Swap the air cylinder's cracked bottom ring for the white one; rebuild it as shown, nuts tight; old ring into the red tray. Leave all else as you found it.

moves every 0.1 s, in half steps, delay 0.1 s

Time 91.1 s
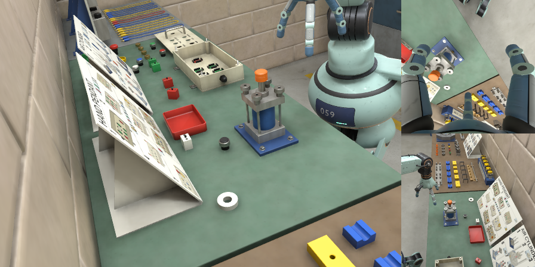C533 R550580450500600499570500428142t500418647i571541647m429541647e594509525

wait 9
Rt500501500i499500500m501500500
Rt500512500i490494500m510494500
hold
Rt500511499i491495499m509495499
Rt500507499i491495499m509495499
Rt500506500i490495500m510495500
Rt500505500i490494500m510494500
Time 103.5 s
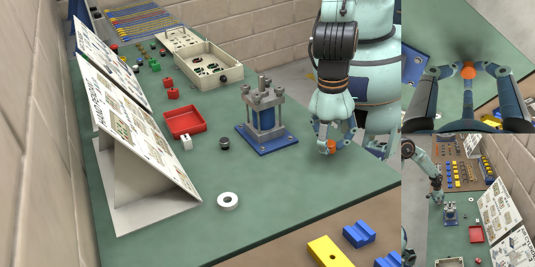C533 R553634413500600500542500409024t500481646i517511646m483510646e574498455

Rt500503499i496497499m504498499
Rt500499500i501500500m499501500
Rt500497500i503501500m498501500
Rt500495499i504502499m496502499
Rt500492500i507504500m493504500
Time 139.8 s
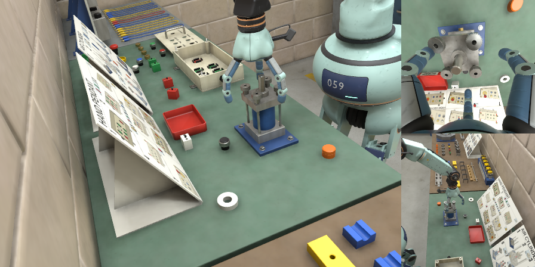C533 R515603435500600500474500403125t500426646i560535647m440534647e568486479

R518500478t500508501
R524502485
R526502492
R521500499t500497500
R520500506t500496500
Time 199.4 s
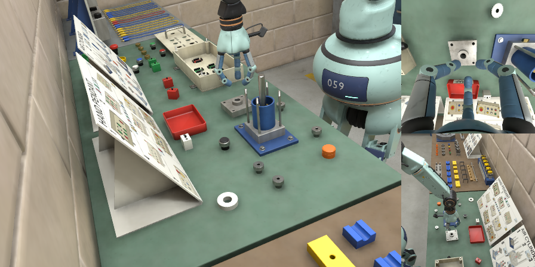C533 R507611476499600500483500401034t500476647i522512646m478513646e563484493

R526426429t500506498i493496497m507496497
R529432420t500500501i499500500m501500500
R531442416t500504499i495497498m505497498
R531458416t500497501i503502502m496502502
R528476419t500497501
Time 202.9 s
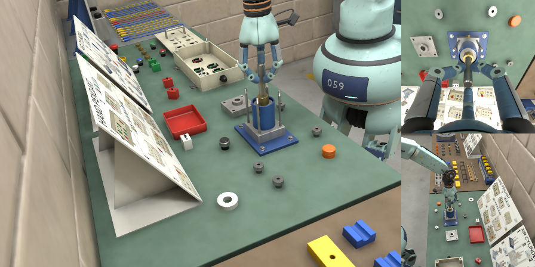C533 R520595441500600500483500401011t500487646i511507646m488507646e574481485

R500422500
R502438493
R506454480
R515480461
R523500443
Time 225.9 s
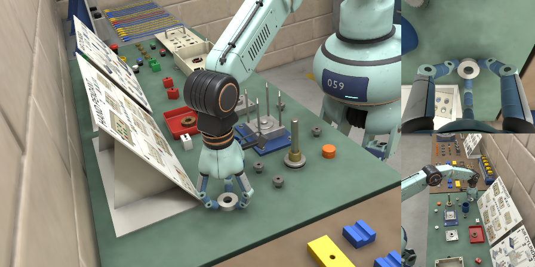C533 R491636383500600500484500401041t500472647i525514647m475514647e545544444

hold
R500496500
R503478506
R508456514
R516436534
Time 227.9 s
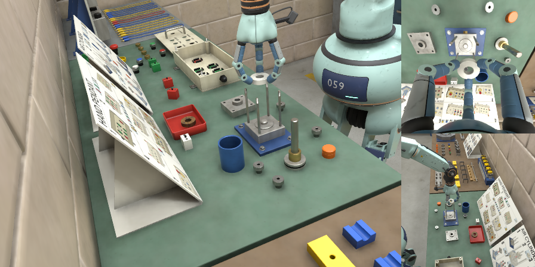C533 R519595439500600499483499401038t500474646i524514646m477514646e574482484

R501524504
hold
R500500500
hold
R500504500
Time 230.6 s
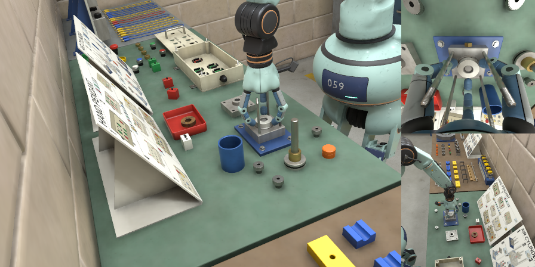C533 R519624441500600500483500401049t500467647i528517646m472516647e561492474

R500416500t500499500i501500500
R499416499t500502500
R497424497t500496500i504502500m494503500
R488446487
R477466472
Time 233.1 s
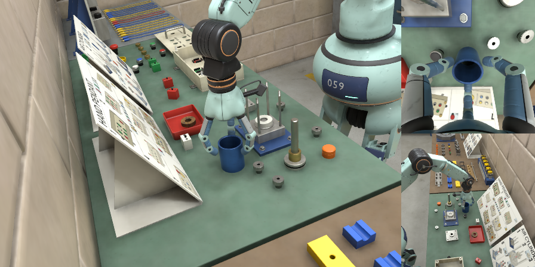C533 R496624414500600500483500401061t500462647i533519646m466519647e549511461

Rt500499500i496498500m504498500
Rt500498500i499499500m501499500
Rt500506498i494496498m506496498
Rt500512497i488493496m513493496
Rt500516496i483490494m518490494
Rt500514496
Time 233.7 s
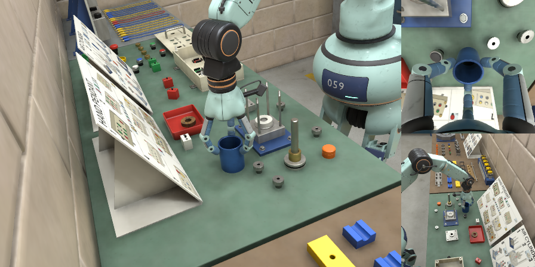C533 R496624414500600500483500401053t500466646i530517646m470517646e549511461

R500496500t500513496
R501476501i483491494
R501450501
R503424506
R508410512
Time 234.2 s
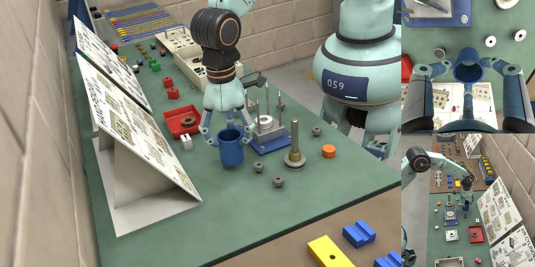C533 R496619414500600500483500401052t500467646i530517646m470517646e551508462

R514406517
R519410523
R525420529
R531426536
R540436545
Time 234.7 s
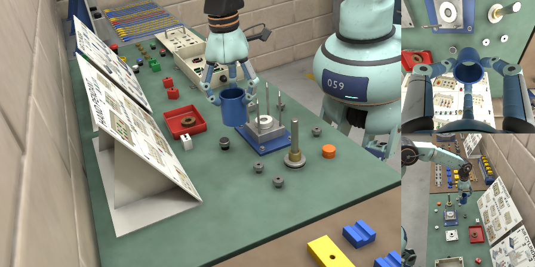C533 R501593421500600499484499401052t500467646i530517646m470517646e560495471

R545446551
R549460558
R552474561
R549494558
R544510549
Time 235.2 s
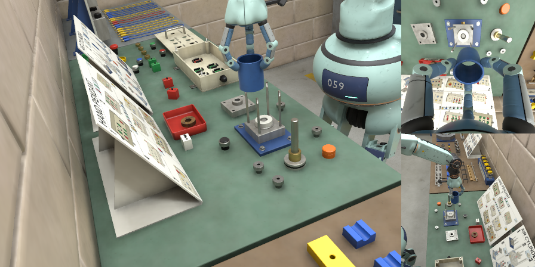C533 R514582435499600499483499401052t500467646i530517646m470517646e573482484

R527522532
R514526515
R504518504
hold
hold
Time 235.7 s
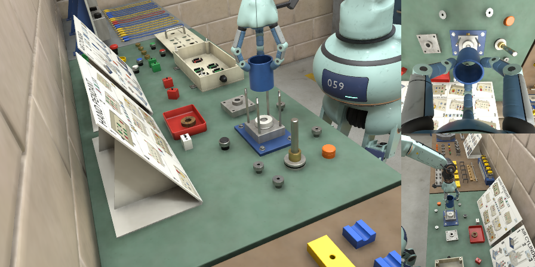C533 R519587441500600500483500401052t500467646i530517646m470517646e578479488

R500500500i482492494m517491494
R500504500
R501518501
R501536501
R501554501
R500564500
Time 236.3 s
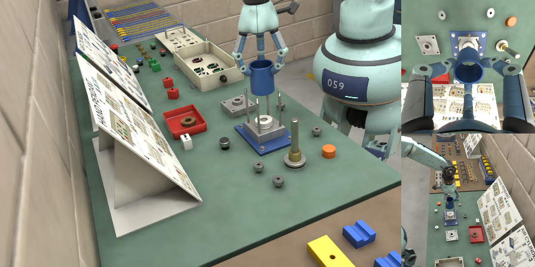C533 R520592442500600500483500401052t500467646i530518646m470517646e576480487

R500568500
R500566500
R500560500
R500552500
R500538500
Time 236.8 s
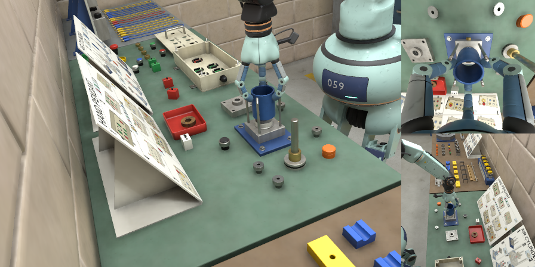C533 R520609442500600500483500401052t500467646i530518646m470517646e568486480

R503524500
R503510500
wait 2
Rt500506499i491496498m509496498
R500500500t500499500i499500500m501500500
R499500499t500498500i502501500m498501500
R497496497t500496500i503502500m497502500
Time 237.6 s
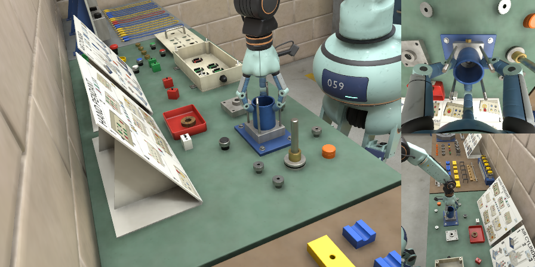C533 R520615441500600500484500401053t500467646i530518646m470518647e565488478

R499476499t500492500i506503500m494503500
R500452500t500492500i506503500
R500436500t500495500i504502500
R500434497
R505446482
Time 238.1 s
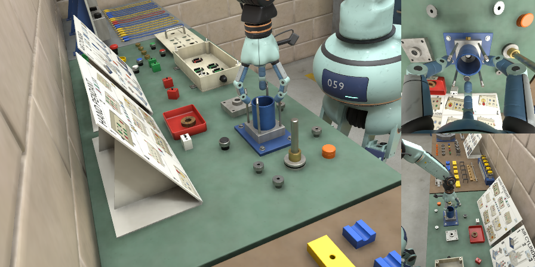C533 R519606441500600500483500401068t500458646i536521646m464521647e569485481

R512462464t500506500i495497500m505497500
R523474440t500512500i490494500m510494500
R532480417t500512500i490494500m511494500
R535490406t500512500i490494500m511494500
R535500406t500505500i496497500m504498500
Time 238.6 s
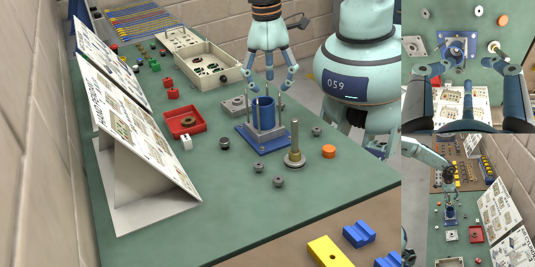C533 R524596429500600500483500401051t500467646i529517646m471517647e574483480

R531512419t500504499i495496498m506497498
R526522431t500504500i496498500m504498500
R518528455m504498500
R509528480i498499501
R502518496t500503499i497498499m504498499
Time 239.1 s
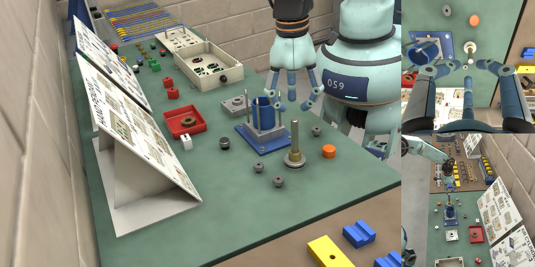C533 R532600409500600500483500401033t500476646i522513646m479512646e573489468

Rt500508497i490494496m510494496
Rt500500501i499499500m500500501
Rt500498501m497501501
R500504500
R500522500
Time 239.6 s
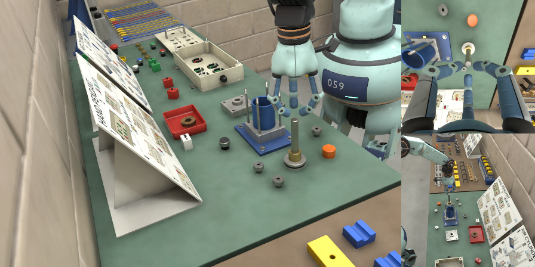C533 R532602408500600500483500401025t500479646i518510645m483510646e573490467

R501540499t500499500
R500552497
R500556500
R500546500
R500532500t500505500i496498500m504498500
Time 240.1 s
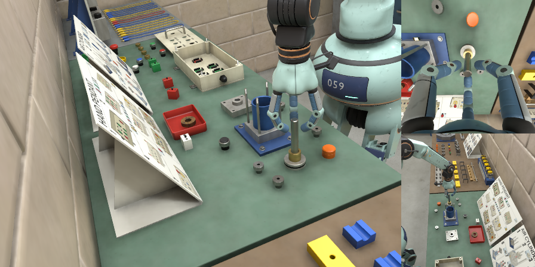C533 R532613408500600500483500401030t500477646i519511646m480511646e570494463

R500516500
Rm504498500
Rt500505500i496498500m504498500
Ri496498500m504498500
Rt500505500i496498500m504498500
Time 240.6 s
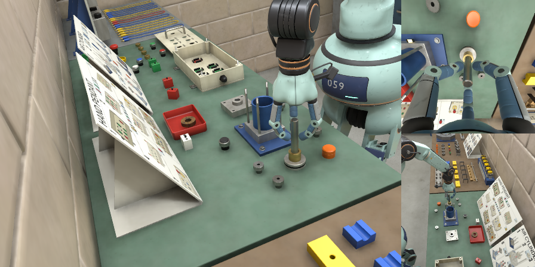C533 R532617408500600500483500401020t500482646i515509646m484509646e569496461

Rt500501500i496498500m504498500
Rt500499500i496498500m504498500
Rt500503499i498499499m502498499
Rt500508497i493496496m507496496
Rt500512495i489493493m512493493
Rt500512494i487492492m513493492
hold
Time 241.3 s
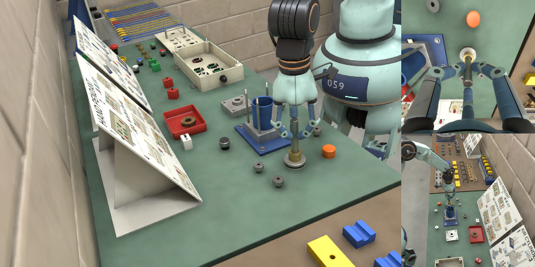C533 R532617408500600500483500401011t500486647i511507646m488507647e569496461

R500494500m512492492
R500472503
R497446506
R494420517
R491406528
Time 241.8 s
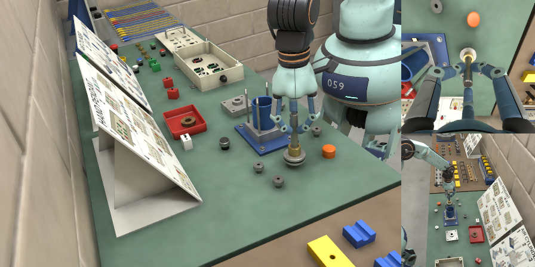C533 R532611409500600500483500401011t500486646i511507646m489507646e570493464

R485404542
R480408552
R476414562
R474424569
R472434576
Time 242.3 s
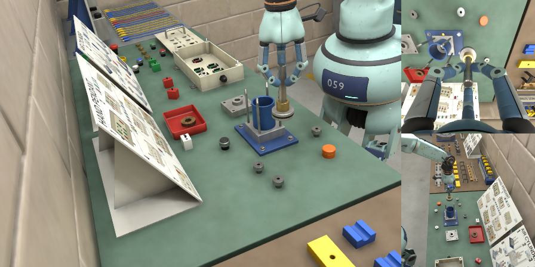C533 R527587421500600499484499401011t500486646i511507646m489507646e577482479

R472446578
R474468569
R479494553
R486516532
R495526515
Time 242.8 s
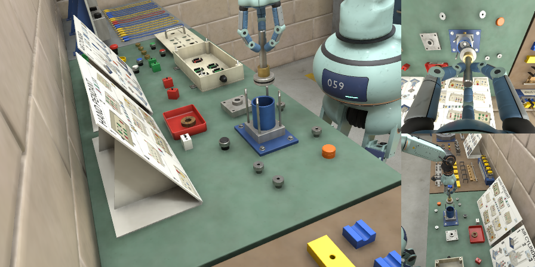C533 R520576439500600499483499401011t500486646i511507646m489507646e581477490

R498520504
R500506500
hold
hold
R500520500
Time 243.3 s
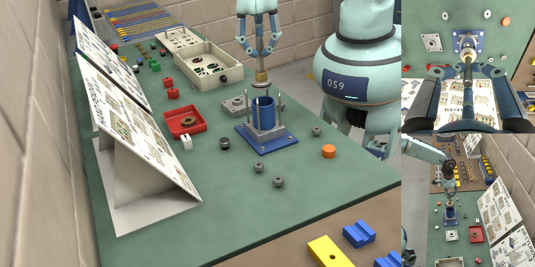C533 R520580441500600500484500401011t500486646i511507646m489507646e580478490

R501542499
R503546500
R501540499
R501536501
R500538500
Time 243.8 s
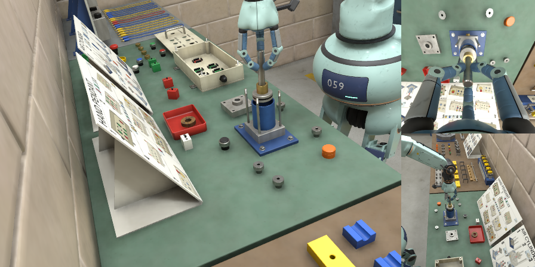C533 R520589441500600500483500401011t500486646i511507646m489507646e577480487

R500546500
R500554500
R500544500
R501528501m511491493
R501512501
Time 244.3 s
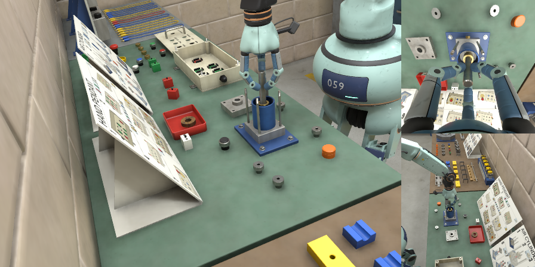C533 R520602441500600500483500401011t500486646i511507646m489507646e571483483

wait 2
R500500500t500508497i491494495m509493495
Rt500503499i497498499m503498499
Rt500499500i501501500m499501500
R500496500t500497500i503502500m497502500
R500474500t500495499i504502499m496502499
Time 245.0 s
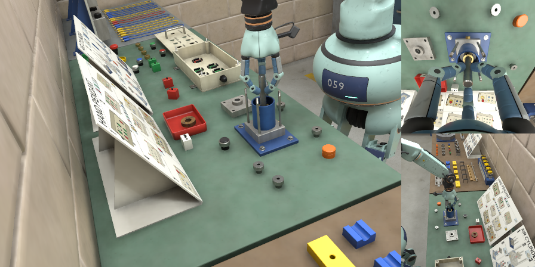C533 R520604441500600500483500401013t500486647i512507647m488507647e571484482

R500448500t500491500i508504500m493504500
R500434503t500494500i506503500m494503500
R497438508t500495500i506503500m495503500
R489460527t500493500i507504500m493504500
R482484548500498500500
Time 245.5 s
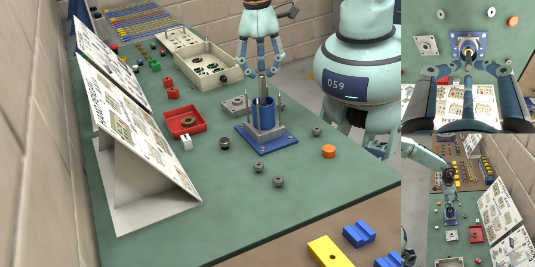C533 R520591442500600500483500401029t500477647i519511646m480511646e576480487

R472510570
R468530585500498500500
R466546590500498500500
R468556585500496500500
R471566580
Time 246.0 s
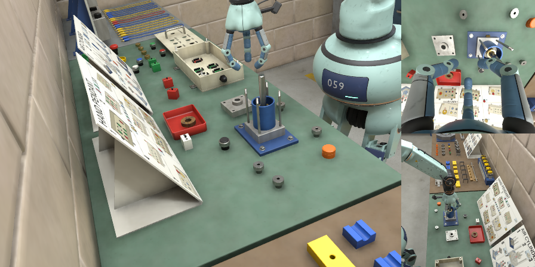C533 R512595461500600499485499401042t500471647i525515646m475515646e574479493

R472574573501498501500
R477578560
R483580546503498500500
R491570528
R495554513
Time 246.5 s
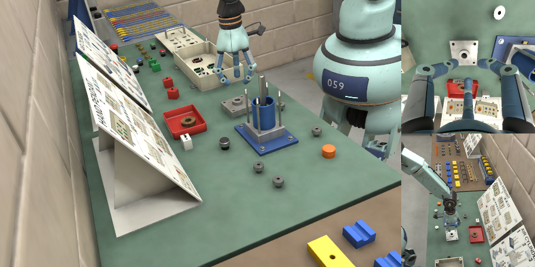C533 R506615479500600499487499401043t500471647i525515646m475515646e560486494

R500528503
hold
hold
R500500500
R500504500
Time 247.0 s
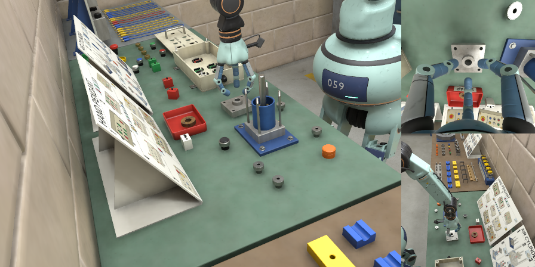C533 R505622481500600500488500401043t500471647i525515646m475515646e555489493

R499522499
R499538499
R499540499
R500534500499500501500t500505500i497498500m504498500
R500518500
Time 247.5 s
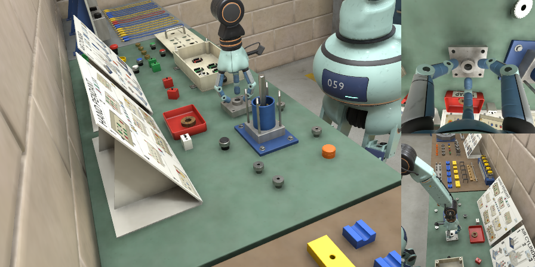C533 R505629480500600500488500401043t500471647i525515646m475515646e550493492

Rt500505500i497498500m504498500
Rt500505500i497498500m504498500
Rt500505500i497498500m504497500
Rt500503500i497498500m504497500
Rt500499499i497498500m501499500
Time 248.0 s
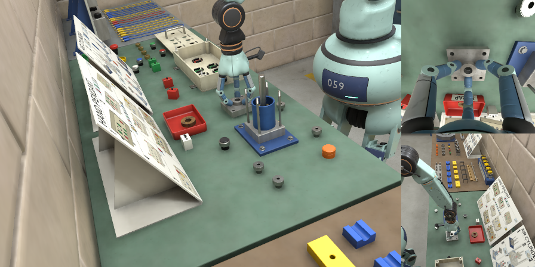C533 R505631480500600500488500401031t500477647i521512646m480512647e549494491

Rt500504498i497498499m504497498
Rt500511496i489494495m512493494
Rt500517493i482490491m518489490
Rt500517493i481489490m520489489
R500494500i481489489
R501470499
R503440497
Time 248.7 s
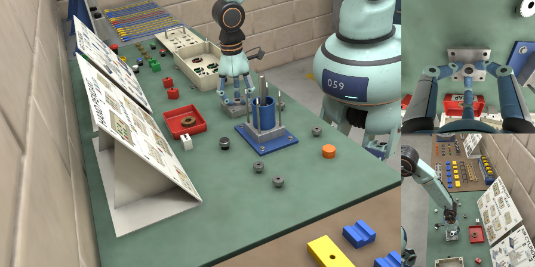C533 R505631480500600500488499401026t500480646i519511646m482511646e549494491

R506412492
R508398485
R508392473500502500500
R512396464
R516402452501502499500
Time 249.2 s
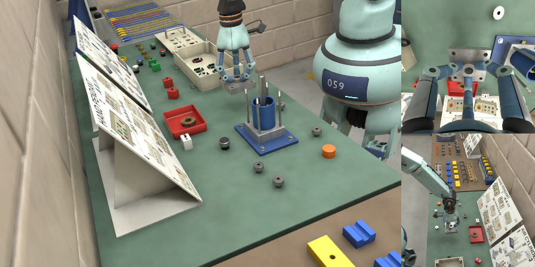C533 R506611478499600499487499401026t500480646i519511646m482511646e565483495

R520408443
R525416433500502500500
R528426424
R531440416499502499500
R531458416499502499500
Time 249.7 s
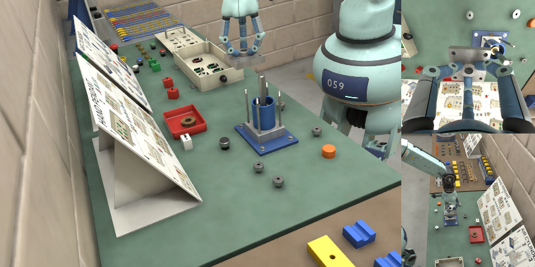C533 R512584460499600500485500401026t500480646i519511646m482510646e579477495

R526482423499502499500
R523502437499502499500
R514522459
R508532479
R503522494
